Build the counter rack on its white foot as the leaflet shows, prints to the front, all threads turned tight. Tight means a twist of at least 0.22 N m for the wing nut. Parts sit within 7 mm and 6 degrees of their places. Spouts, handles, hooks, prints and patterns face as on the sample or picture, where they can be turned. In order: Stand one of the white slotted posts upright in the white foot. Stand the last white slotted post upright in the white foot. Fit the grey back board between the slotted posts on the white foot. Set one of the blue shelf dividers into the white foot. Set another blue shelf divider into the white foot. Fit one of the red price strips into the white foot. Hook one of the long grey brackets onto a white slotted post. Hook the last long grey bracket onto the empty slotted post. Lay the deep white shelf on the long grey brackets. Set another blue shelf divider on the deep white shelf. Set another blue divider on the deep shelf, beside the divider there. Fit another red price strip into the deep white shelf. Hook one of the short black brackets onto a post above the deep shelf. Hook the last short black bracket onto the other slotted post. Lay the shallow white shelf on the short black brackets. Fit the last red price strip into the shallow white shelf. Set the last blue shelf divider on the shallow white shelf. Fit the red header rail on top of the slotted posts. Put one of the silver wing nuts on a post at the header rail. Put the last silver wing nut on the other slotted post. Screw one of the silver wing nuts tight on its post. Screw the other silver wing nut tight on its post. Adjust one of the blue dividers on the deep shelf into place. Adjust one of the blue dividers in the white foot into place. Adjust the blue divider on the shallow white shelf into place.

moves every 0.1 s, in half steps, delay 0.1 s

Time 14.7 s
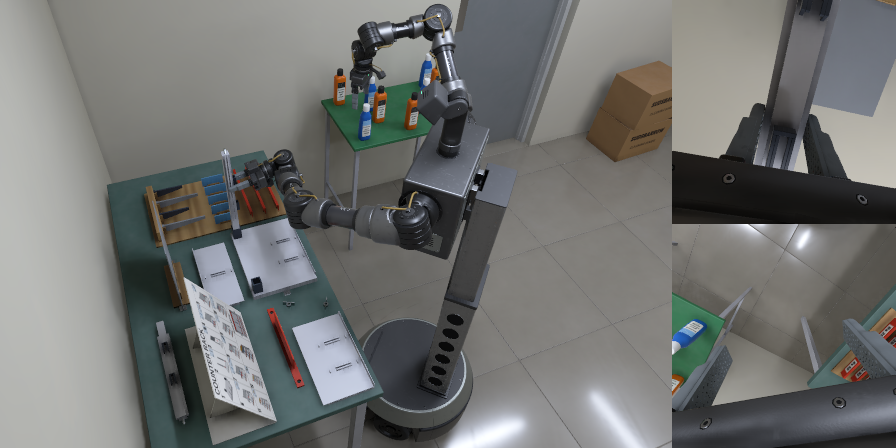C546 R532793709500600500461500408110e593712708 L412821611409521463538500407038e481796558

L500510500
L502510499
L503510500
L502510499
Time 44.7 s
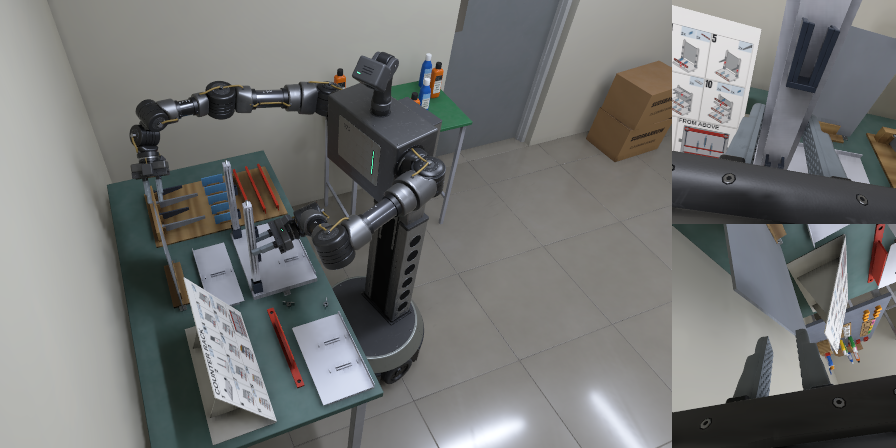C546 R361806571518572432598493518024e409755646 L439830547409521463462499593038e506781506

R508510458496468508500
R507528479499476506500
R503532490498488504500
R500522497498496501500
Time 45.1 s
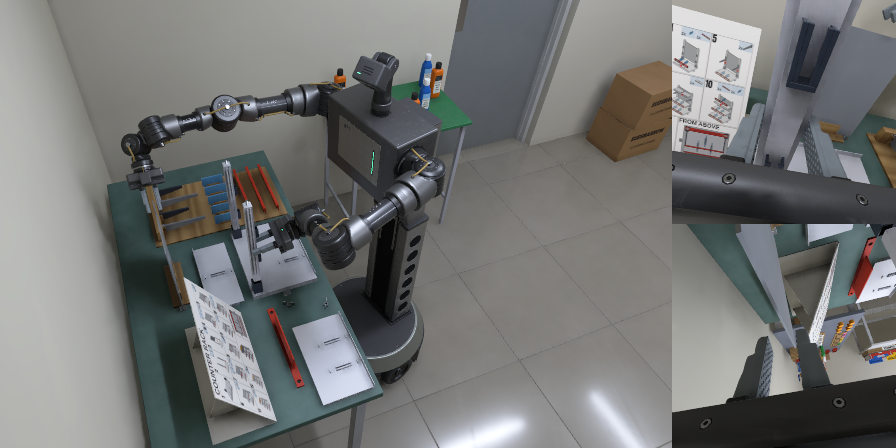C546 R362808563527571435593498537024e414759632 L439830547409521463462499593038e506781506

hold
R503500500
hold
hold
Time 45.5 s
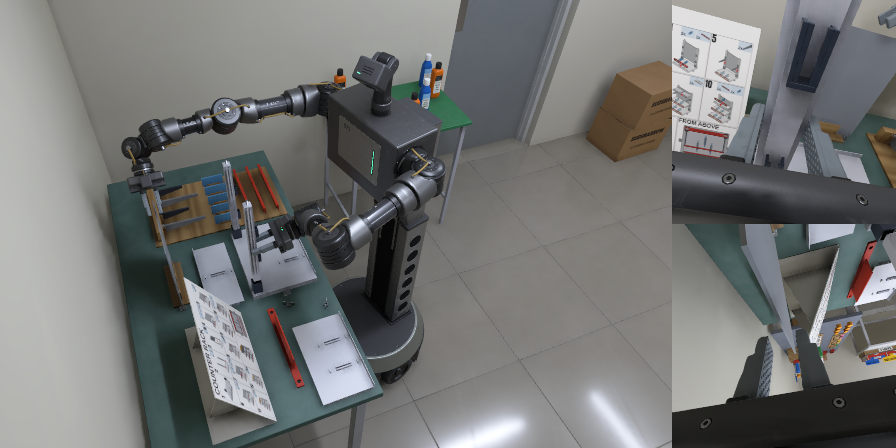C546 R363810563527571435593499538024e414761631 L439830547409521463462499593038e506781506

hold
hold
L501498502
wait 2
L501502502
L501506502498500501500
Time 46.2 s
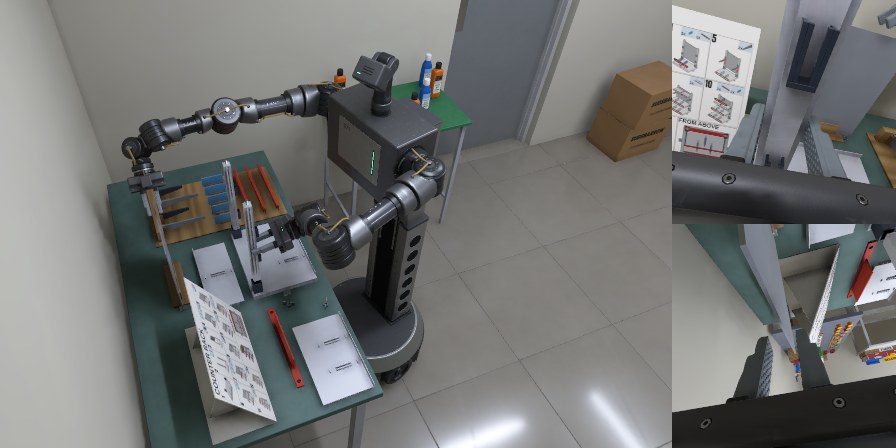C546 R363810563527571435593499538024e414761631 L439830547409521463462499593038e506782506

L502508499
L502510499497500500500
L500510500
L501510502
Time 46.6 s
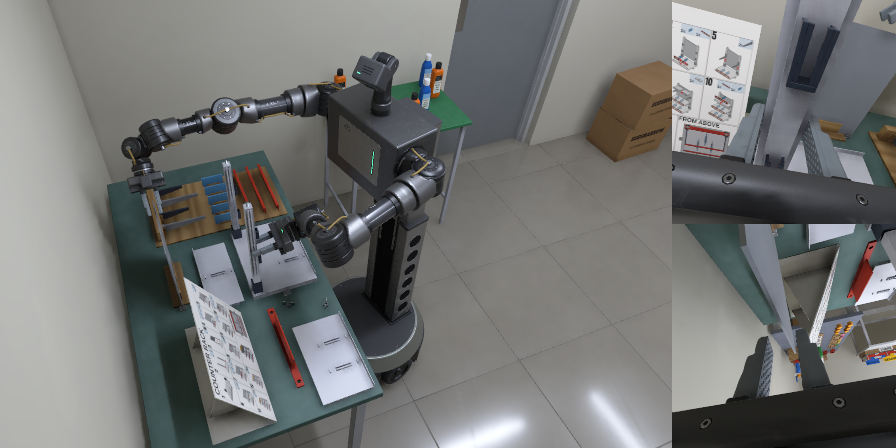C546 R362810563527571435593499537024e414761631 L439833547409520463462500593038e505781507

L500510500
L503510500
L500510500
L503512500
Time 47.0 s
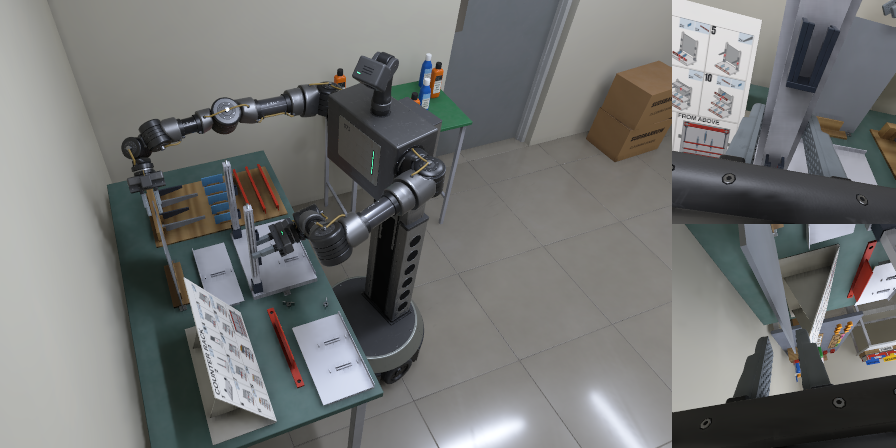C546 R362810563527571435593499537024e414761631 L439835547409520463463500593038e504781509

L500510500
L501510502
L500510500
L503512500
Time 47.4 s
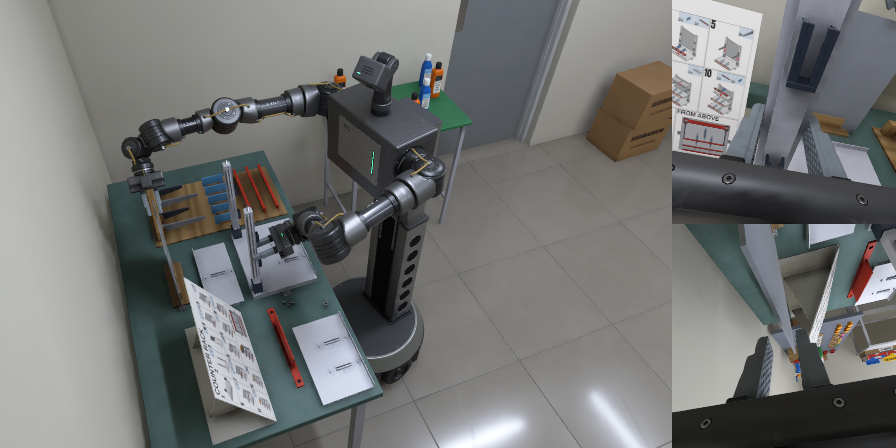C546 R362810563527571435593499537024e414761631 L439838547409520463462501593038e503781510

L502510499
L501510502
L501510502
L501510502
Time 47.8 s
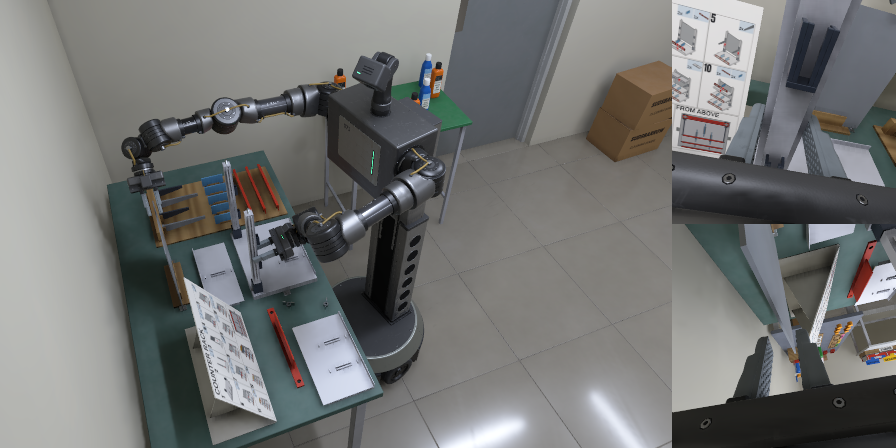C546 R362810563527571435593499537024e414761631 L439840547409520463463501593038e502781512

L500510500
L500510500
L503512500
L501510502
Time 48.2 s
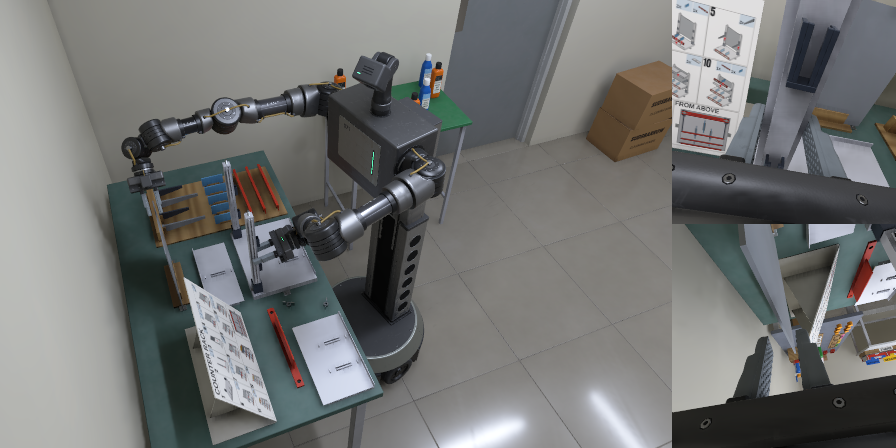C546 R362810563527571435593499537024e414761631 L439842547409520463463501593038e500782513

L501512502
L500510500
L502512499
L500508500
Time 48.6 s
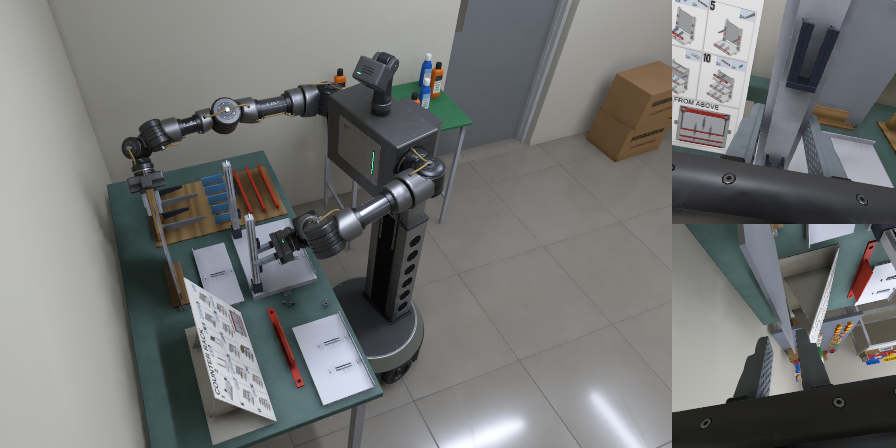C546 R363810563527571435593499537024e414761631 L439845547409520463463501593038e499782515

hold
L500498500
hold
hold
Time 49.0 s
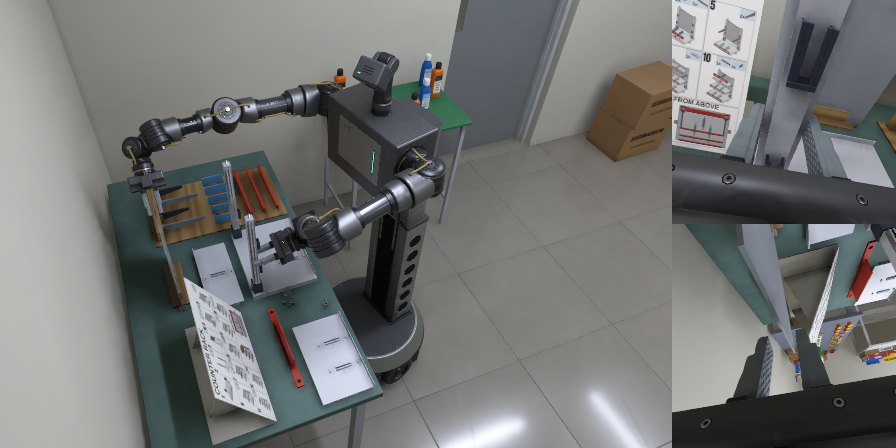C546 R363810563527571435593499537024e414761631 L438845547409520463462501593038e499782516

L503498500
hold
hold
R500512500 L501500502500500500514
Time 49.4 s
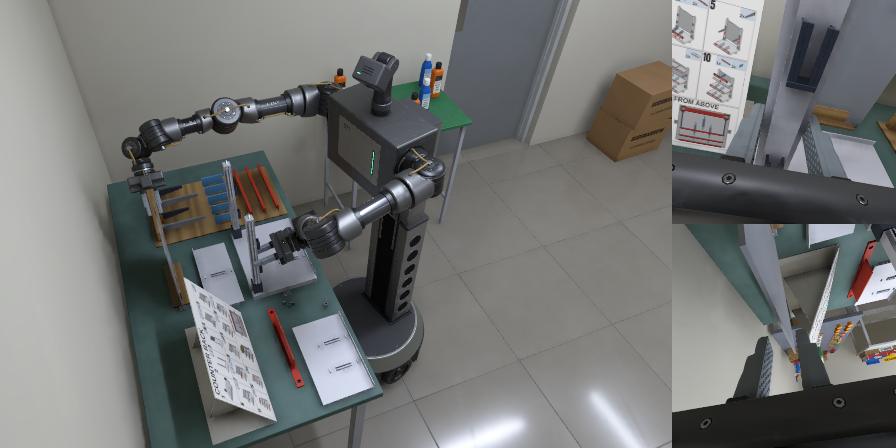C546 R363810563527571435593499537024e414761631 L439845547409520463462500593038e499782516

R501526502
R503538500
R501538502
R498536501
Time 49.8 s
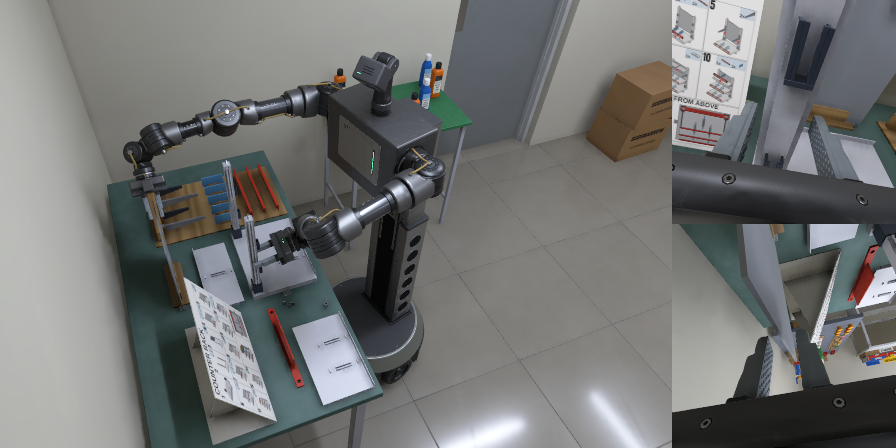C546 R363815563527571435593499538024e414763632 L439845547409520463462500593052e499782516

R498528501
R500516500
R502506499
hold
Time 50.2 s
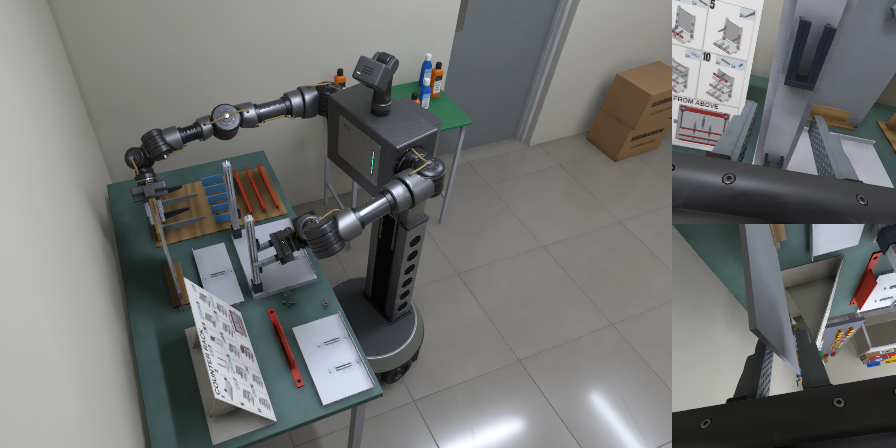C546 R362820563527571435593499538024e414767631 L439845547409520463462500593052e499782516

R502500499500500500476
hold
hold
hold
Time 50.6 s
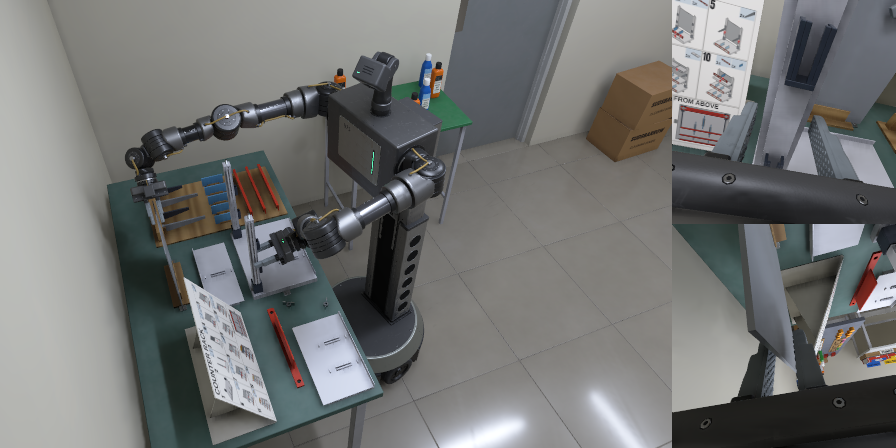C546 R363820563527571435593499538012e414767631 L439845547409520463462500593052e499782516

hold
hold
hold
hold
hold
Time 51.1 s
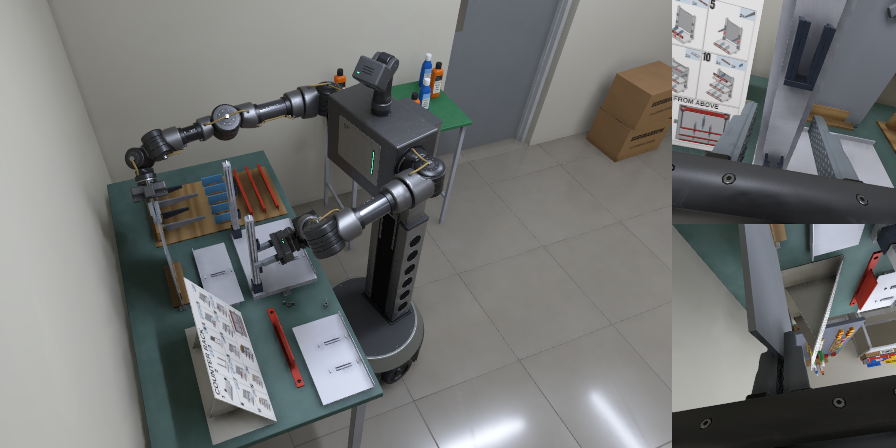C546 R363820563527571435593499537003e414767631 L439845547409520463462500593052e499782516

hold
hold
Le495486504
hold
R501492502 L507496502e497484500
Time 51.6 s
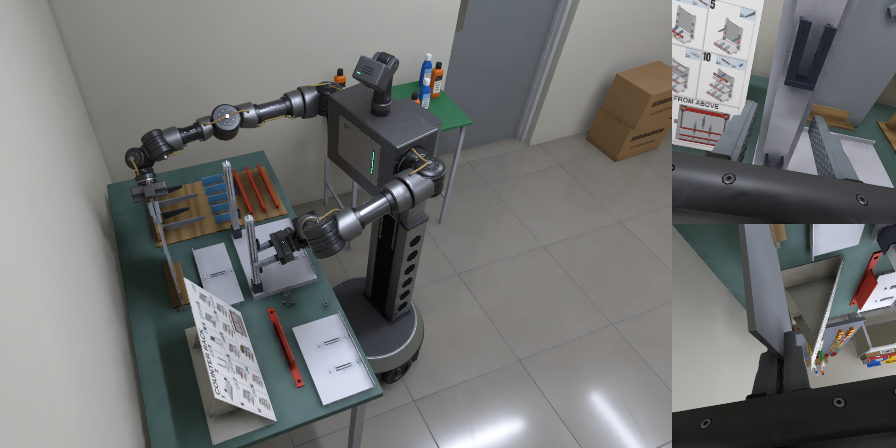C546 R363820563527571435593499537003e414767631 L439845547409520463462500593052e498781516

R501478502 L523494510e510502490
R500462500 L537488514e515516481
R502452499 L542486515
R502450499 L534488511
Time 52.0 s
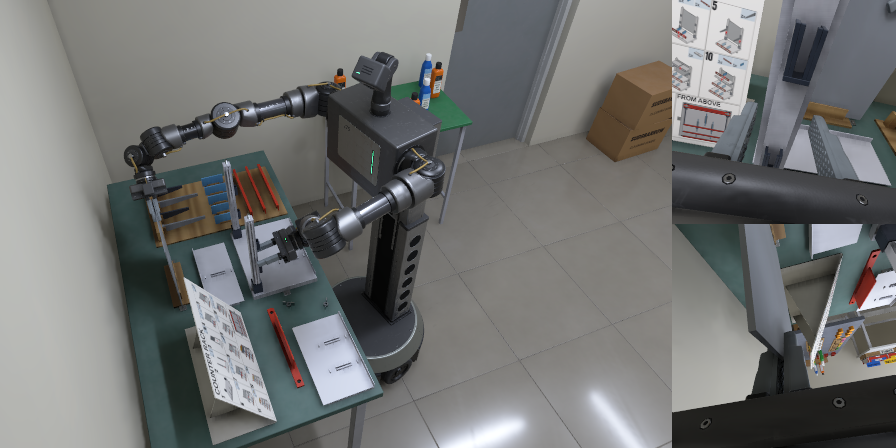C546 R362817563527571435593499538003e414765631 L442844549409520463462500593052e500782514

R503448500 L518492506
R502442503
R509428505
R520412510
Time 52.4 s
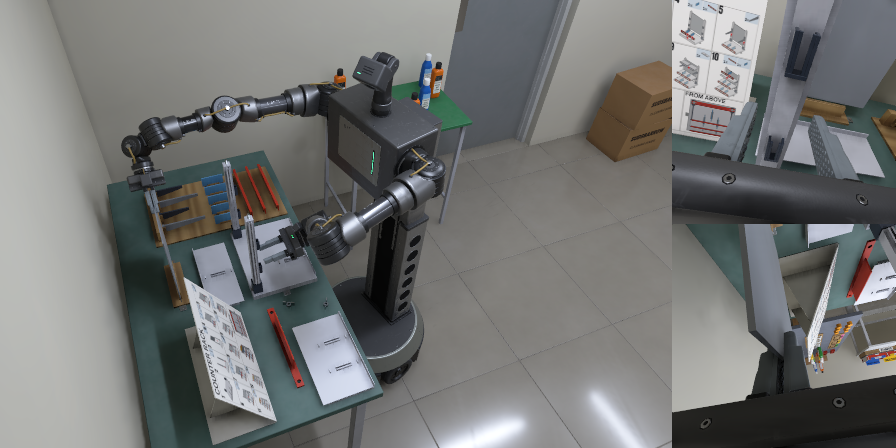C546 R363807563527571435593499537003e414758632 L447842550409520463462500593052e502784512

R537402514e503418536
R552400521500500500500
R562400525503500500500
R565404528 L501500502
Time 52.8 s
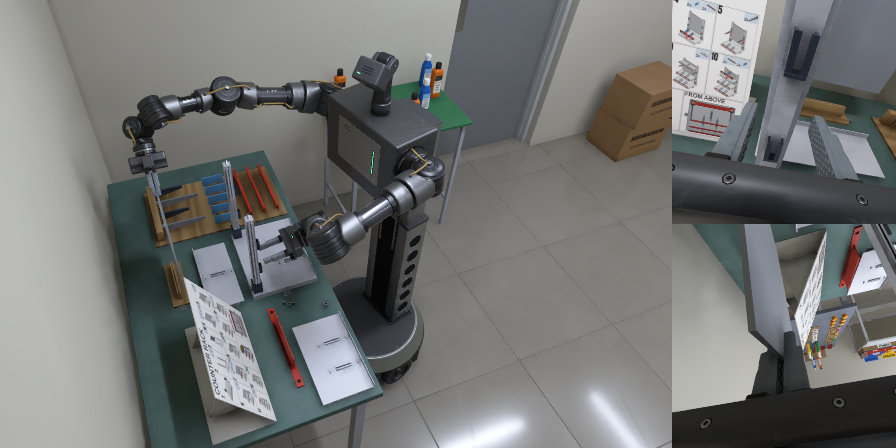C546 R369789565526572435593499537003e414743639 L446842550409520463462500593052e502784512

R562408528497500500500e493450592
R555416525e493464589
R543432520494500499500
R529454511
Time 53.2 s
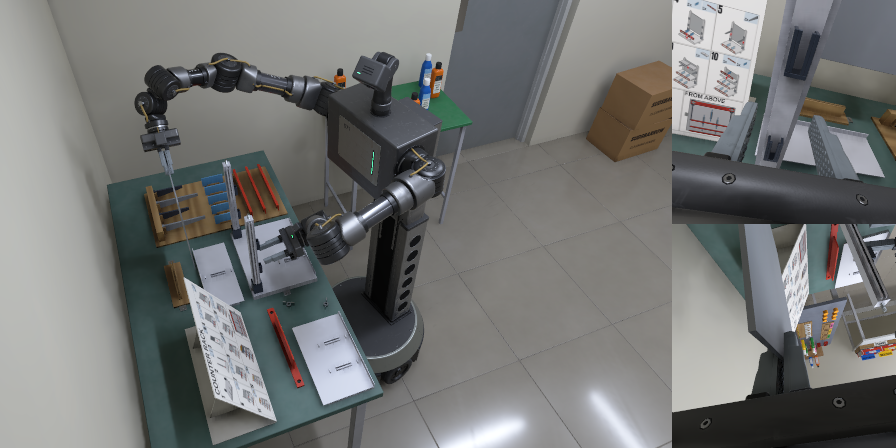C546 R381771571526572436593499537003e413732655 L447842550409520463462500593052e502784512

R512478503497500500500
R503492498
hold
R500500500
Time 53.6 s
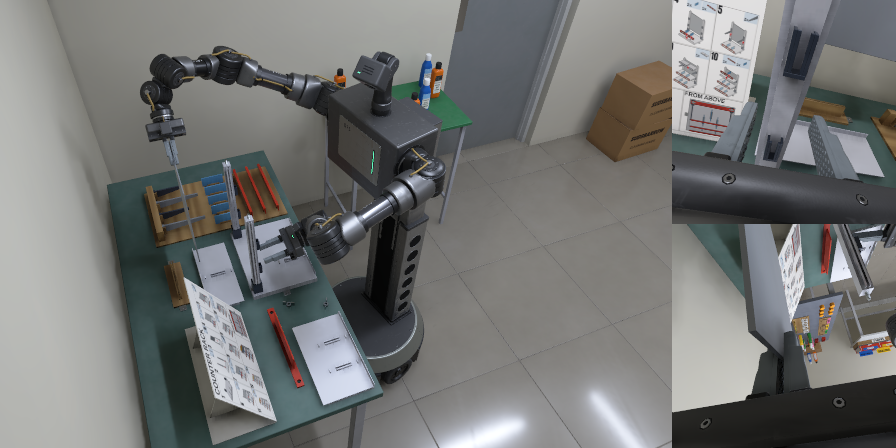C546 R384765572526571435593500536003e413730660 L447842550409520463462500593052e502784512

hold
B493500500
B479500501
B465500499
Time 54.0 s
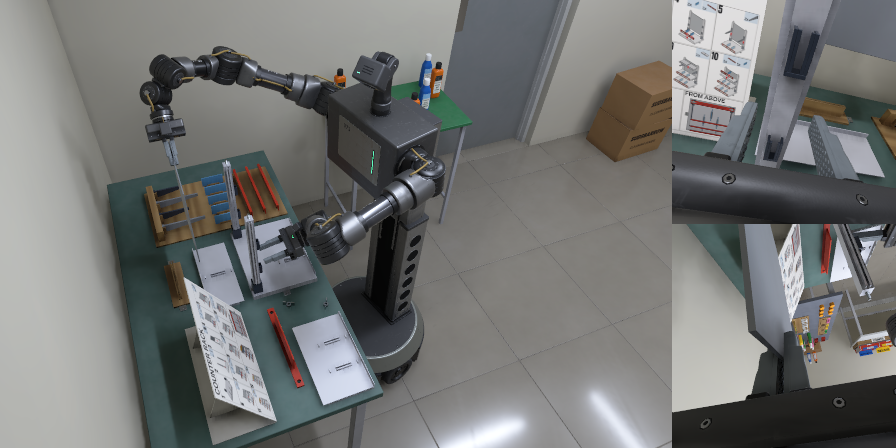C546 R384766572526571435593500537003e414730659 L447843550409520463462500592052e503784512

B459501494
B462501493
B475501494
hold
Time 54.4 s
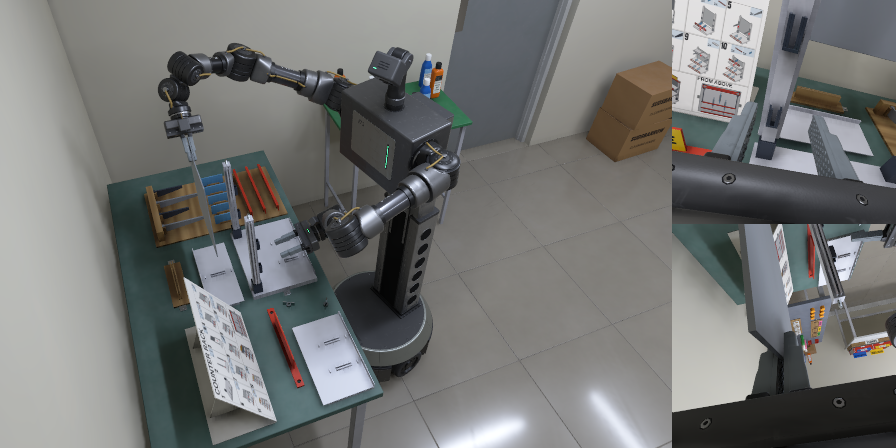C546 R401764582526571435593501538003e428730670 L464841561410519462461500592052e519784523

hold
hold
hold
hold
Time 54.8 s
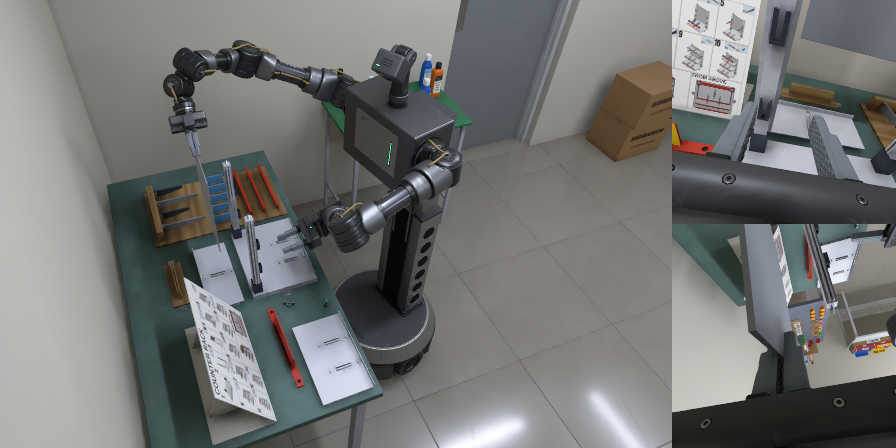C546 R397767582527571435593499537003e428730670 L460844560409521463462500593052e517784523

hold
hold
hold
hold
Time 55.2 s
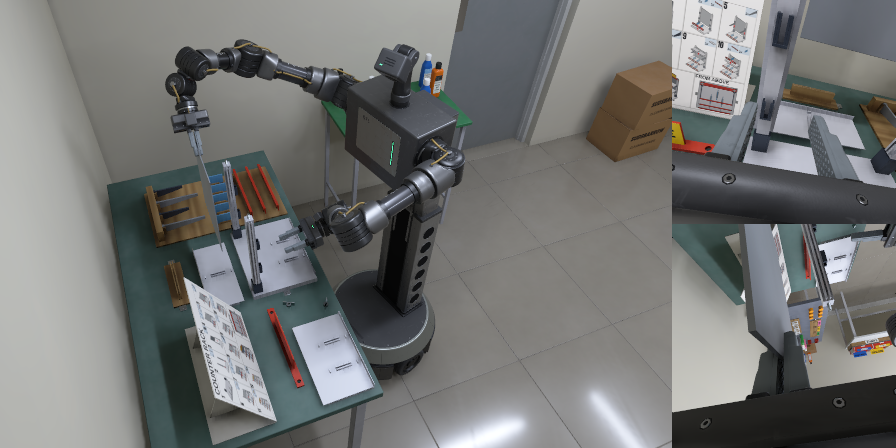C546 R401765584526571435593500537003e429730670 L463842562409519463462500592052e518784523

hold
hold
R518470504e506482508 B500500500
R527446502e515466509
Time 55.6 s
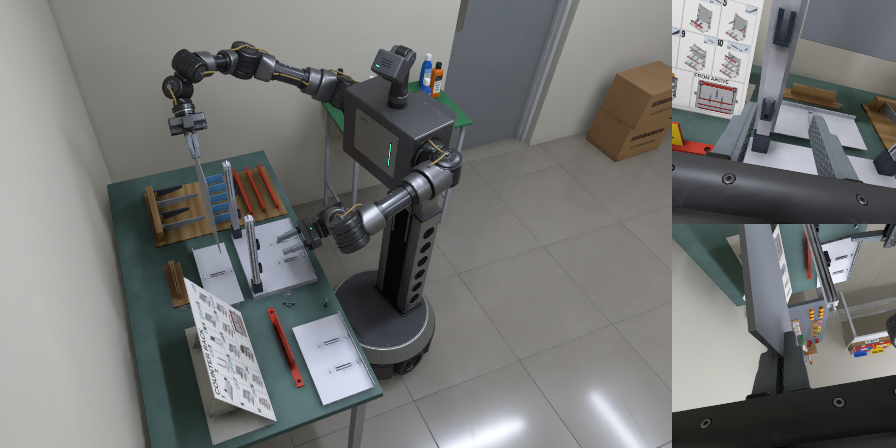C546 R399766582526571435593500537003e428730670 L462843561409520463462500592052e518784523

R530420497
R533406490498502501500
R536394487e543430484
R541390488e552426479
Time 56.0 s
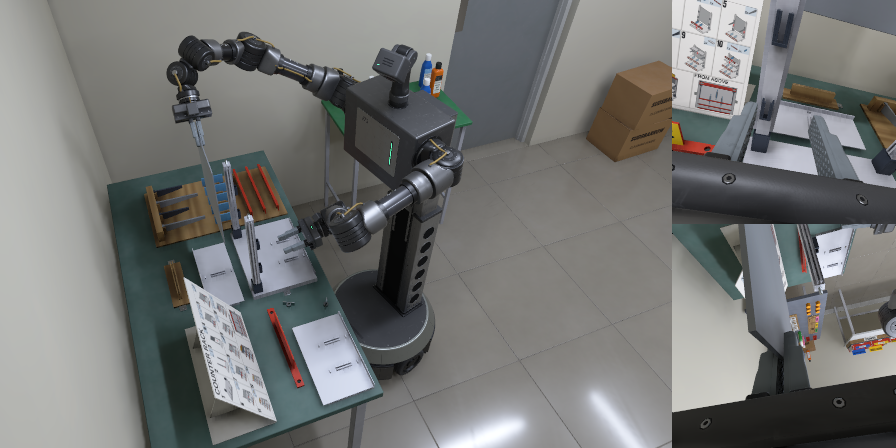C546 R404752582526571435593500537003e433721670 L462842561409520463462500592052e518784523

R543388494498502501500
R547388499
R553394507e556436500
R561406516498500501500
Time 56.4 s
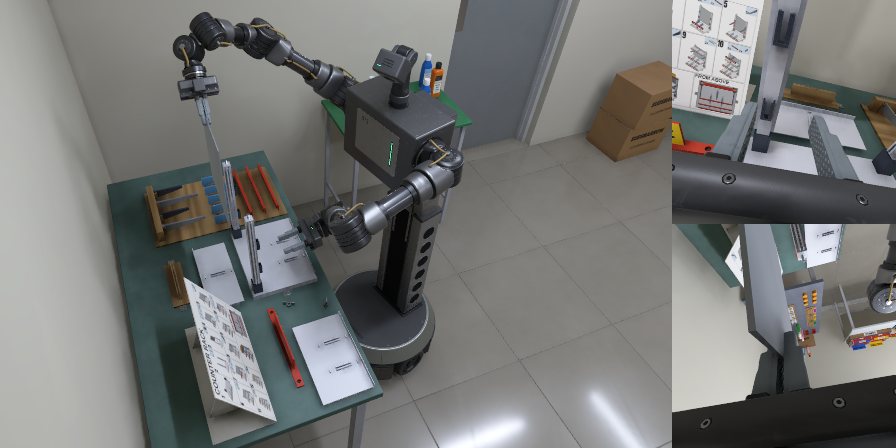C546 R413731581525571434593501536003e444707665 L462842561409520463462500592052e518784523

R571434533
R574466546499498498500e496488586
R544508544
R504542528499496496500
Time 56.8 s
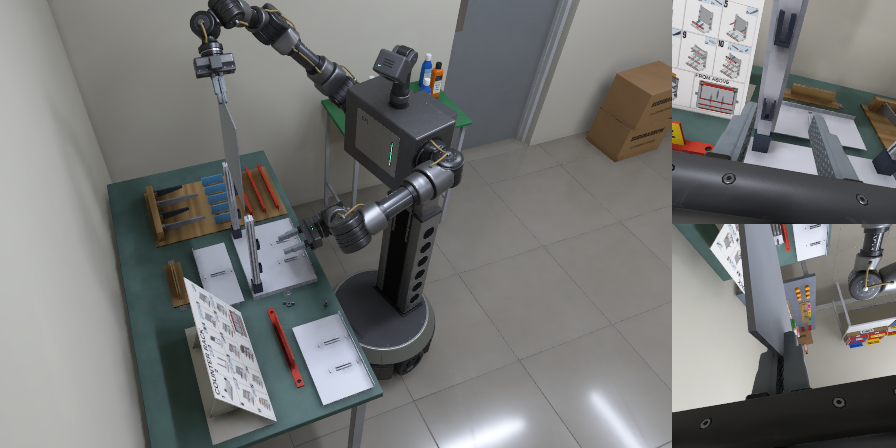C546 R427717585524571434593501536003e450699674 L463842561409520463462500592052e518784523

R471548505
R462534487
R475514484
hold
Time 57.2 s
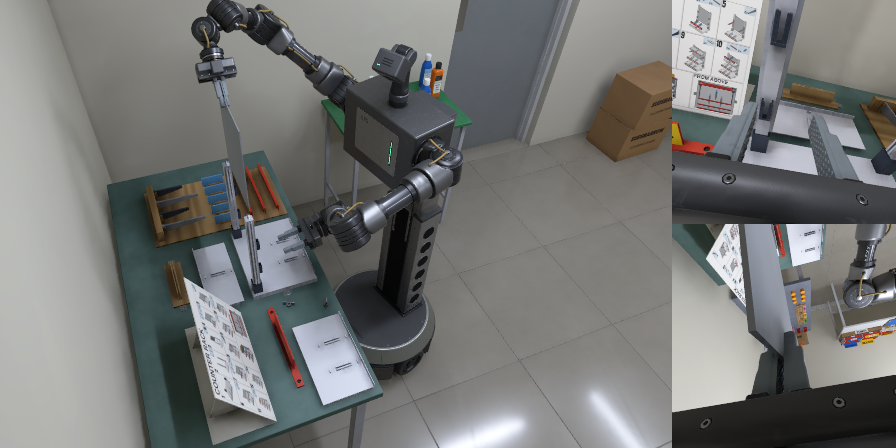C546 R423725588527571435593499537003e444704678 L462843561409520463462500592052e518784523

hold
hold
hold
hold
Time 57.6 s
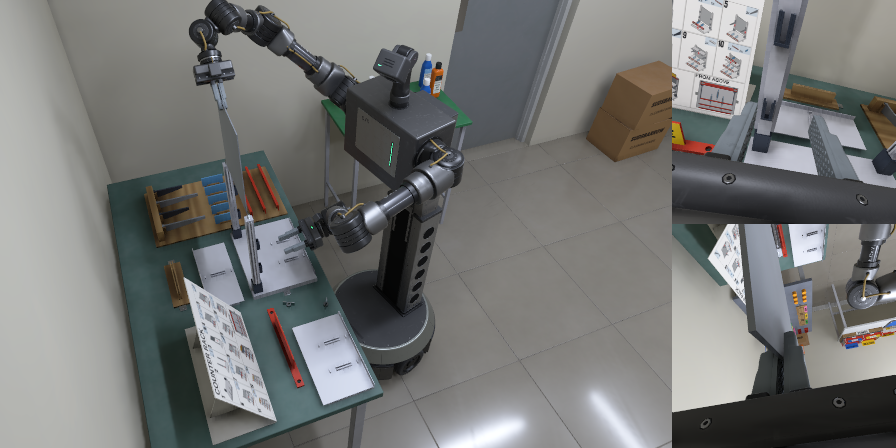C546 R424724588526571435593500537003e444704678 L463842561409520463462500592052e518784523

hold
R502500496
hold
hold
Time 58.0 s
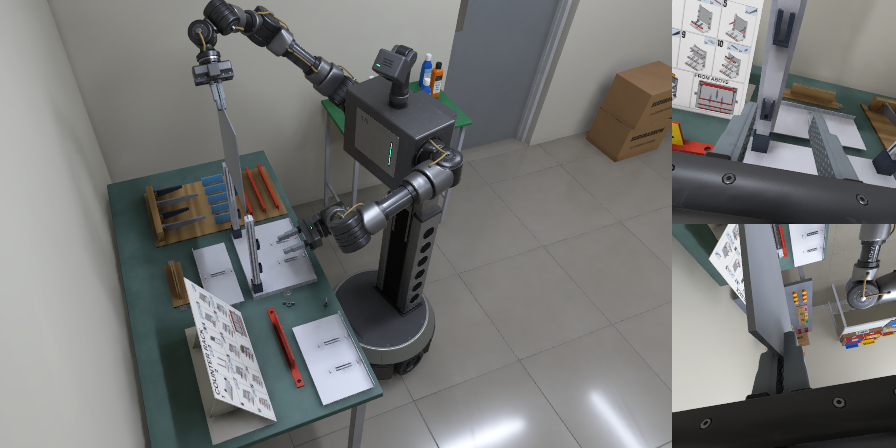C546 R423725587527571435593500537003e444704678 L462843561409520463462500592052e518784523

hold
hold
hold
R502500499
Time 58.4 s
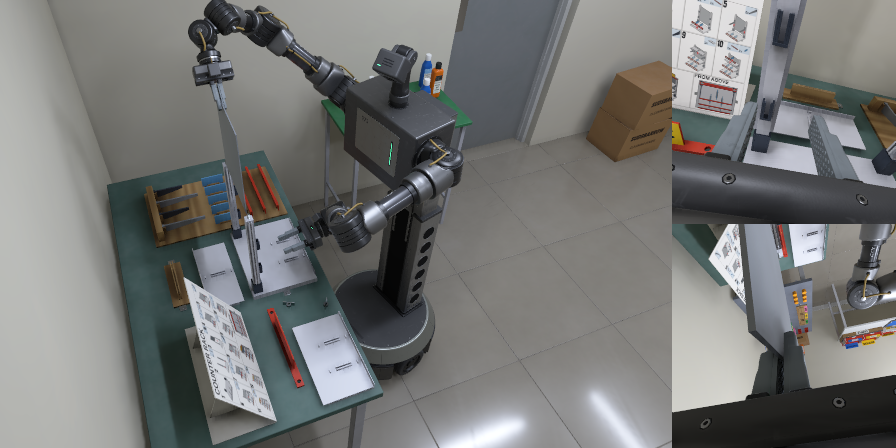C546 R423725587527571435593500537003e444705678 L462842561409520463462500592052e518784523

R504504502
R505508503498500501500
R502510503
R501510502
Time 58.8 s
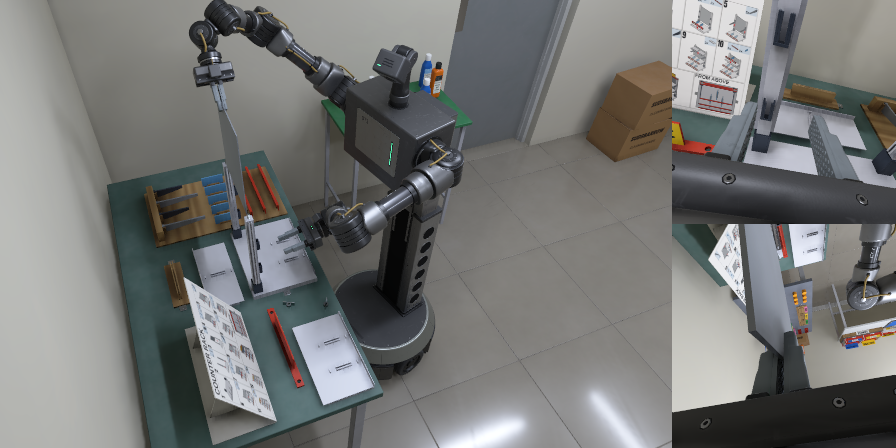C546 R424726587526571435593500537003e443706679 L462842561409520463462500592052e518784523

R500510500
R503510500
R503510500
R501514502
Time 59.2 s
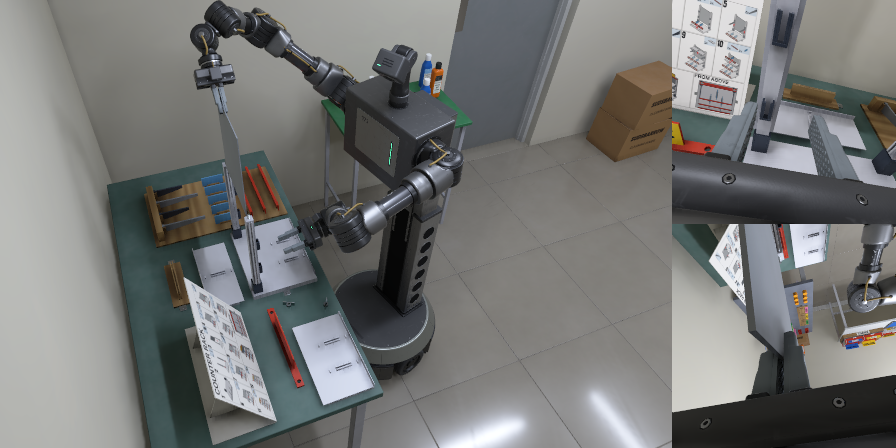C546 R424729588526571434593500537003e441708681 L462842561409520463462500592052e518784523

R500512500
R500510500
hold
hold
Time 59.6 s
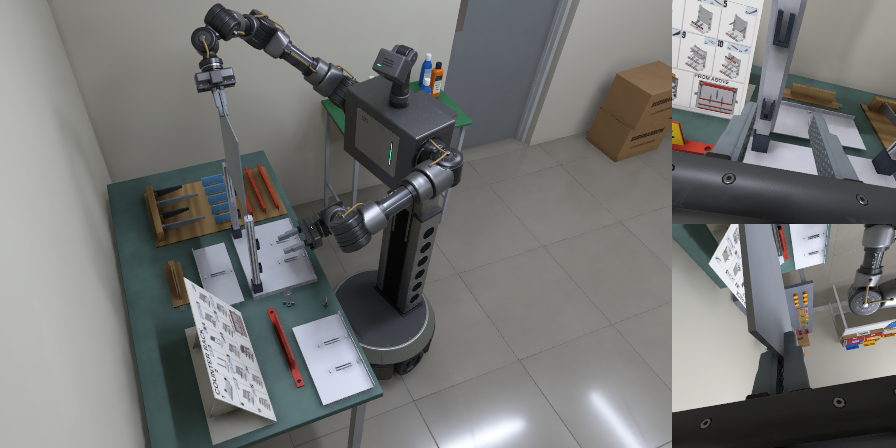C546 R424731588526571434593500537003e440709682 L462842561409520463462500592052e518784523

hold
hold
hold
R501498502
R502498503
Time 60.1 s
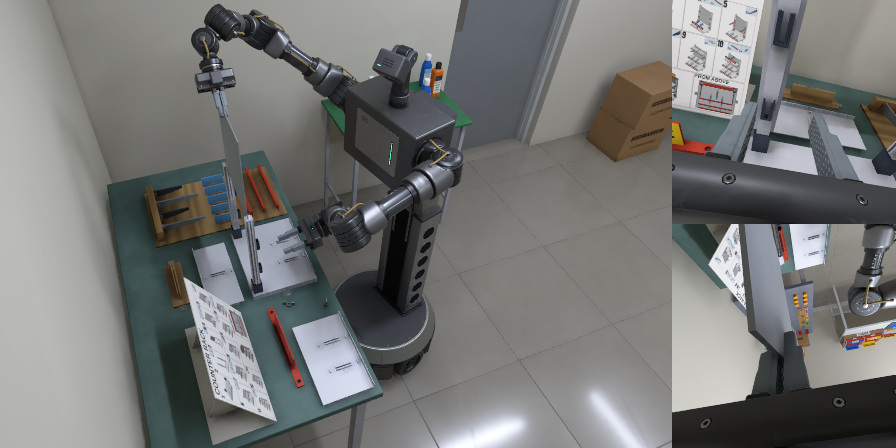C546 R424731588526571434593500537003e440710682 L462842561409520463462500592052e518784523

hold
hold
hold
R503518500
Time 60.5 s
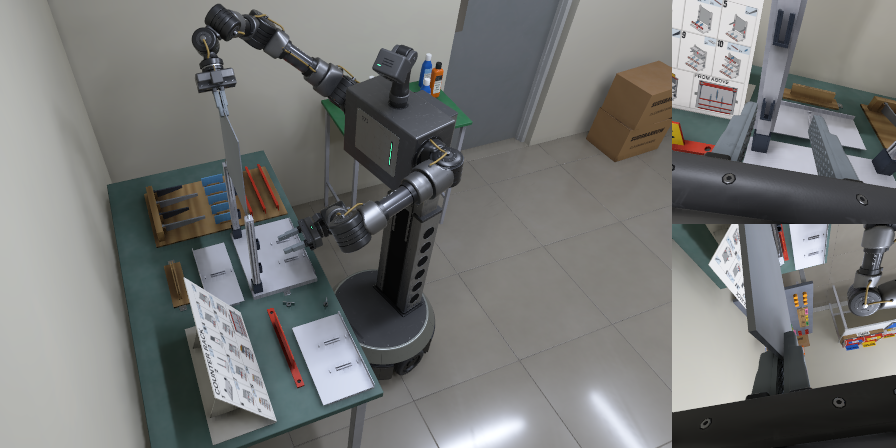C546 R424731588526571434593500537003e440710683 L462842561409520463462500592052e518784523

R502544499
R498572501
R498588501
R500596503
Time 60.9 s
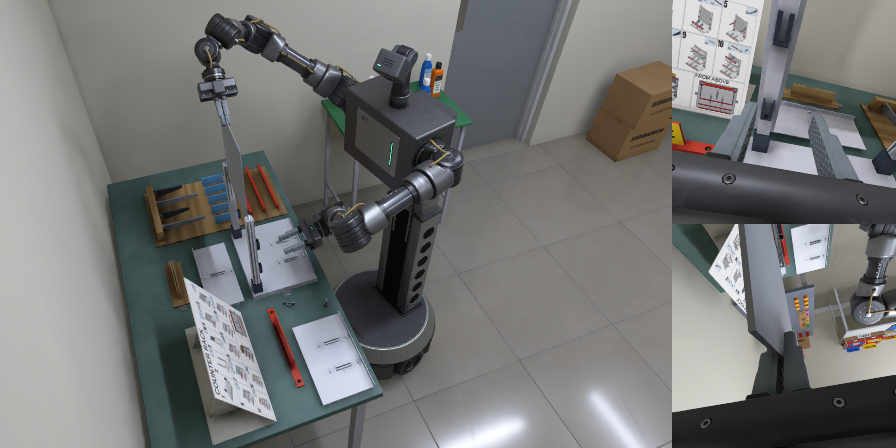C546 R424744588526571434593501537003e433719687 L462842561409520463462500592052e518784523

R501598502e469560529
R501598502
R503596500
R503596500
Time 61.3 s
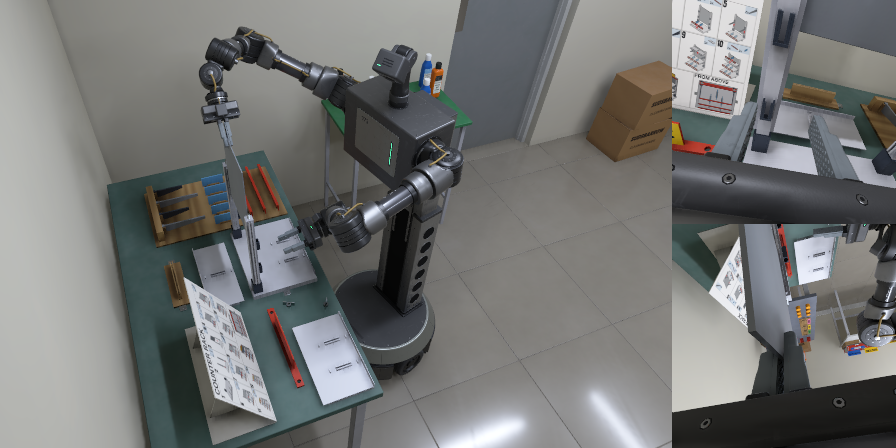C546 R424761588526571434593501537003e429728691 L462842561409520463462500592052e518784523

R500596500
R498598501
R500596500e486548508
R501598502e489546509
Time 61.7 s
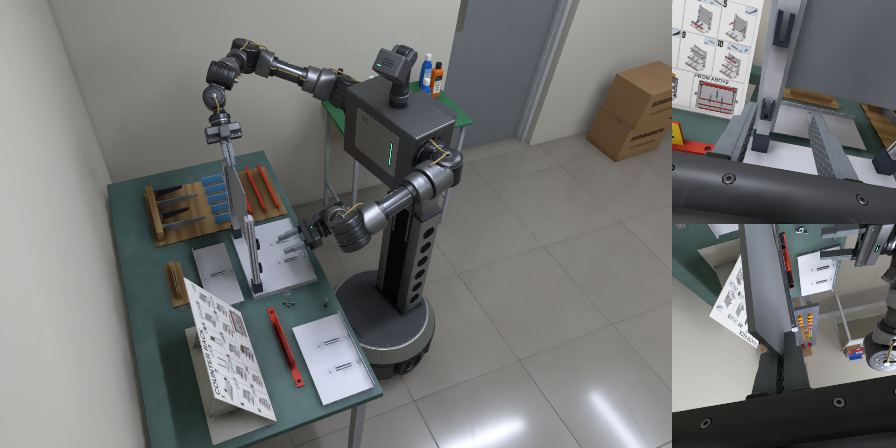C546 R424781588526571434593500537003e425740694 L462842561409520463462500592052e518784523

R503596500
R503586500
R501572502
R501550502
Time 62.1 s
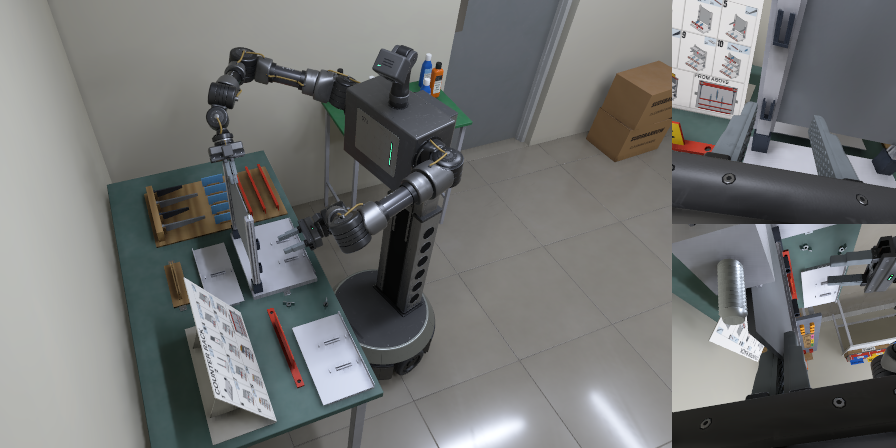C546 R424799588526571434593500537003e422750695 L462842561409520463462500592052e518784523

R501528502
R501510502
hold
hold
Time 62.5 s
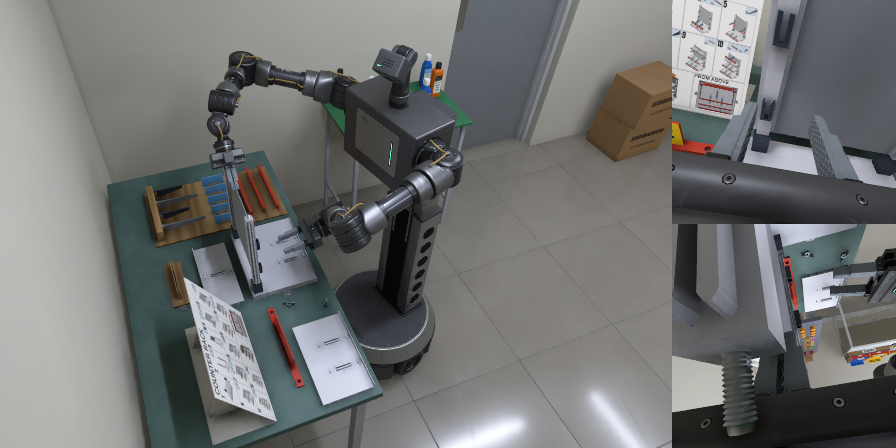C546 R424804588526571434593501537003e422753695 L462842561409520463462500592052e518784523

hold
R498500501
hold
hold
hold
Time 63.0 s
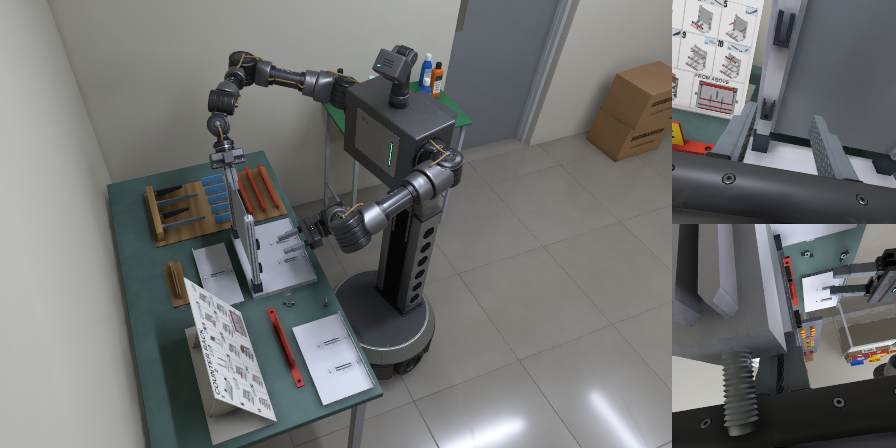C546 R424804588526571434593500537003e422754695 L462842561409520463462500592052e518784523

R500500500500500500514
hold
hold
hold
L502500499
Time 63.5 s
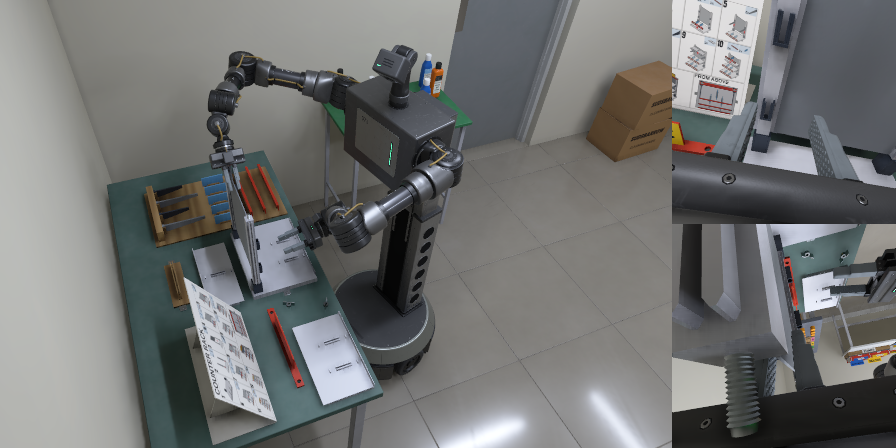C546 R424804588526571434593500537017e422754695 L462842561409520463462500592052e518784523

R502486499 L509504483502500496500
R502470499 L519512462504500489540
R502448499 L530518434508498481540
R502436499501500502500 L537522410511496471540
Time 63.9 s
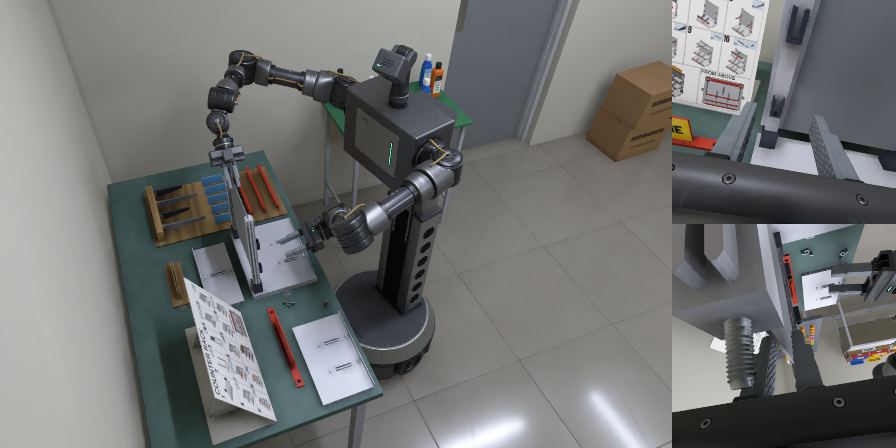C546 R424801588526571434593500537017e422752695 L465844556411525463462501592060e520782521

R494442505503494510500 L541522397513494467540
R483462511504484522503 L544520394511494466528
R467480523506476531500 L544520394513492467500
R455490530507474532500 L547520395511492469500e571426447
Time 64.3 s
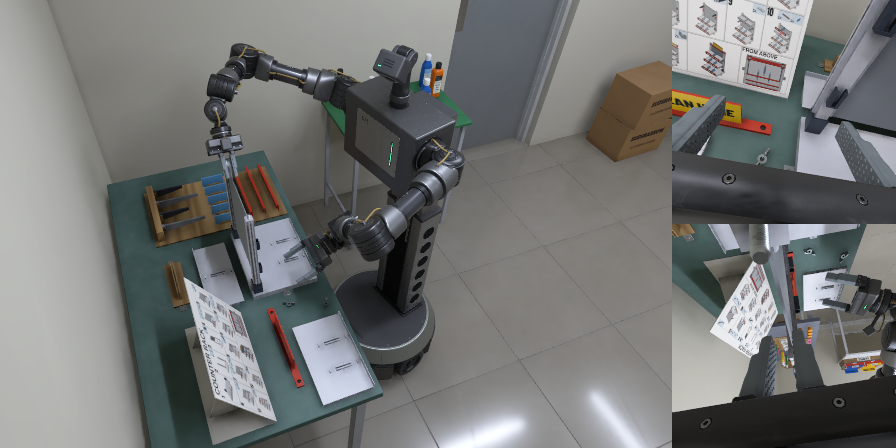C546 R422791589523574437590508543020e423745694 L473848536420546462459502591110e532773507

R447498539509472531500 L548522396512494473500e604456434
R444502541511472530500 L551524397513496475500e636498424
R445508543512470529500 L554524400513500477500e647522431
R446512545512470529500 L556524400514500479500e647534444
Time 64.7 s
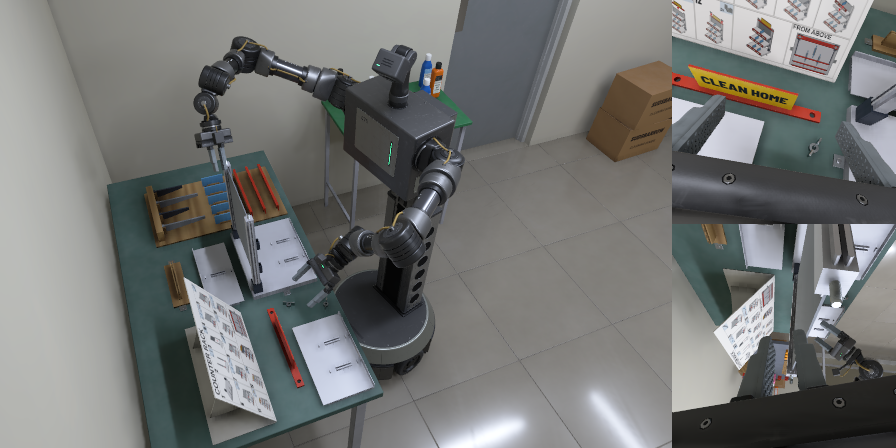C546 R410791598518583447574524563020e426737692 L484853513433565465456502590110e558765491

R444522551511470527500 L556528403514502479500e639540460
R446530557512468526500 L555528404514502479500e620532472
R451542561512468526500 L554530407517504479500
R458552563512468526500e503494510 L554532407517504479500
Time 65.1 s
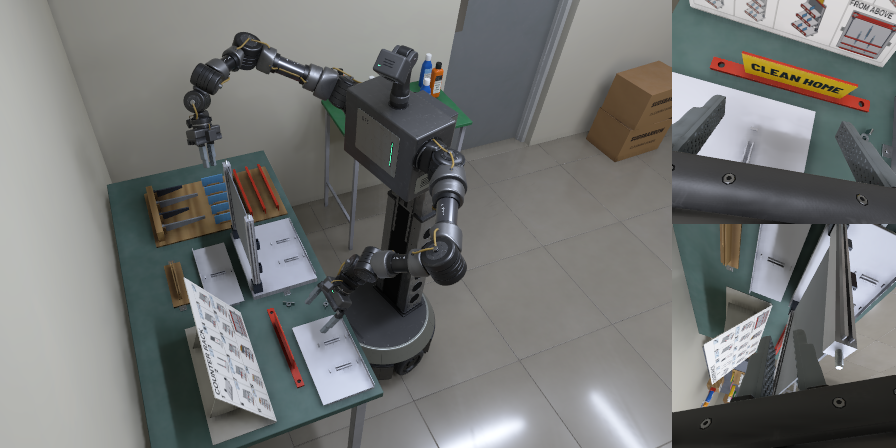C546 R400795607513589456556529577020e427734691 L494858496441576472457500590110e578771486

R469568565512468526500e500504523 L555532409516506478500
R479580567512468526500e497516532 L555534409516506478500
R490594566511468527500e495530542 L558538409517506476500
R498602562509470528500e493546549 L555540411517506476500e504516502
